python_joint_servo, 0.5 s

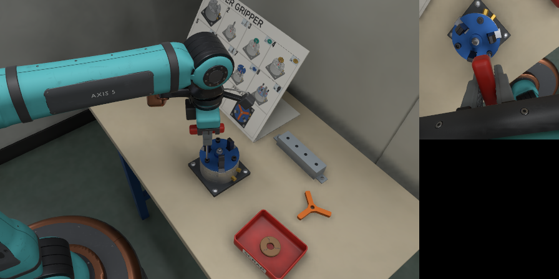R joints 4 -10 106 0 84 -162, 551 -33 180, 0 0 -100, -37 -93 0, 17. Camera 324 -507 840, 27 55 -79, 90 -44 0
arm.servo_j([0.068, -0.179, 1.847, 0.001, 1.470, -2.826])
arm.gripper.move(0.017)

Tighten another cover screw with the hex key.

arm.servo_j([0.068, -0.177, 1.857, 0.003, 1.462, -2.815])
arm.gripper.move(0.000)
